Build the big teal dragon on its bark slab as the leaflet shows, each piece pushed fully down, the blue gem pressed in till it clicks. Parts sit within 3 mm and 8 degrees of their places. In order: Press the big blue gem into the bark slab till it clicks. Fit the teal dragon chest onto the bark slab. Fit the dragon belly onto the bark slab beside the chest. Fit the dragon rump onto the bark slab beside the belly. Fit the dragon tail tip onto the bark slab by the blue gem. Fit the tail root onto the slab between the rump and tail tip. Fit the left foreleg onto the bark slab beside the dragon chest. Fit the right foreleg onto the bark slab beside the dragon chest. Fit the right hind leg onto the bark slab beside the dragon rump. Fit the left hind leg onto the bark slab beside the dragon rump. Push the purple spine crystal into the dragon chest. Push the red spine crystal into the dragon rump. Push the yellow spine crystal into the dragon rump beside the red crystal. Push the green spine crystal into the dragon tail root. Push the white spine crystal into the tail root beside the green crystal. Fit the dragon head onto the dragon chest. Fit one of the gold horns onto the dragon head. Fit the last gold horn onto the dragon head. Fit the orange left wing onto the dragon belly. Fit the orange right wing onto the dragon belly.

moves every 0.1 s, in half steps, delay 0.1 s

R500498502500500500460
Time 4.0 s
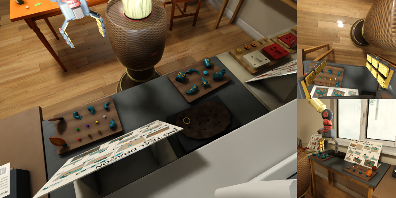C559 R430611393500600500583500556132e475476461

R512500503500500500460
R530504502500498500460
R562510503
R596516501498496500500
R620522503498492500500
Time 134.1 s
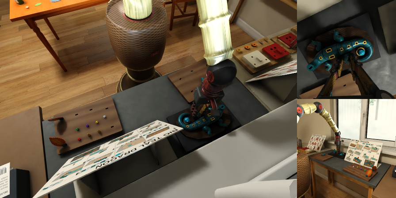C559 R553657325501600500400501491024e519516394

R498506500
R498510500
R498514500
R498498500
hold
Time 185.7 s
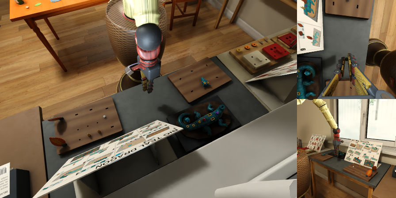C559 R500644350498600500450499587009e490493415

R619490439
R608492422
R597494406
R591494401
R586496399
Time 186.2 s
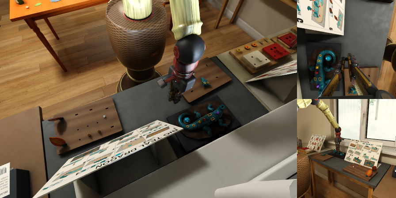C559 R528642332499600501450498587009e504500406

R583500401496502498500
R571508416
R556516435
R532522462
R513522483
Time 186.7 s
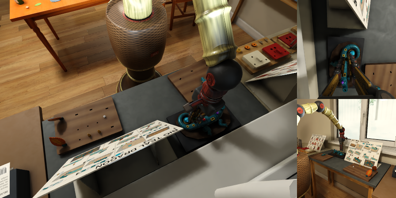C559 R546645311499600501451499587009e514514392

hold
R498502500
hold
hold
hold
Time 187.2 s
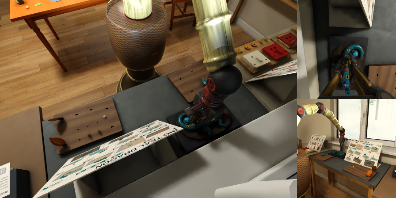C559 R547647310500600500451500587009e515517390

hold
hold
R498496500
hold
hold
hold
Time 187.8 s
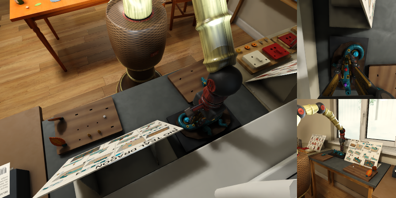C559 R547647310500600500451500587009e515517390

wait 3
R496498502
R494498500
R494502500500498500500
R496504500
R498508502
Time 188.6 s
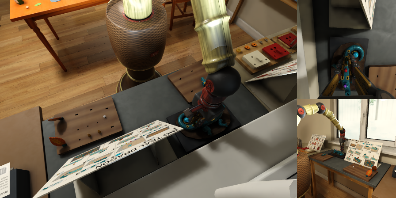C559 R546648310500600500450500587009e515517390

R500508502
R500510504
R500510504
R498510502
R500508502
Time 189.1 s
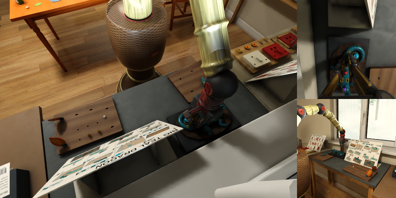C559 R546651310500600500450500587009e515519389

R498508502
R500512502
R500498502
hold
hold
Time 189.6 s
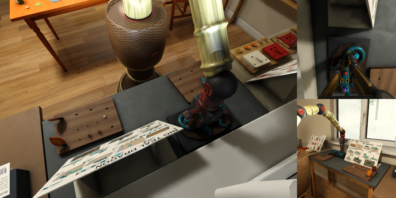C559 R546652310500600500450500587009e515520388

hold
R498498502
hold
R498498502500500500510
hold
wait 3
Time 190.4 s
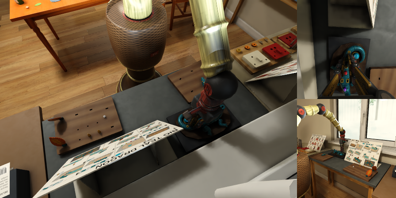C559 R546652310500600500450500587012e515520388

hold
hold
R498482502
R498464504500502500504
R477442515500510500500
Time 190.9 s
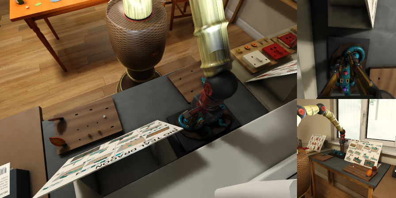C559 R546650310500600500450500587020e515519389

R446432535500522500500
R415444553500548500500
R395470562500576500500
R393496556502594500500
R400504540502602500500
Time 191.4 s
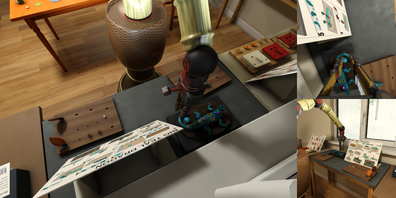C559 R528639320500600499488501599023e506505398

R411506525502606502500
R421504518502606502500
R429502514500606502500
R433500512500606502500
R434500510500604502500
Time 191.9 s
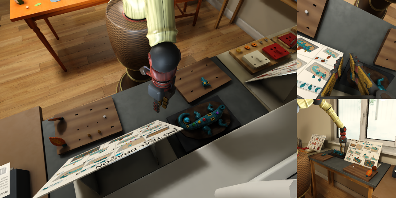C559 R507641325500600500572500570023e495501402

R436500506500604502500
R438502505500606500500
R438502503500606500500
R436502504500604502500
R434502502500604502500
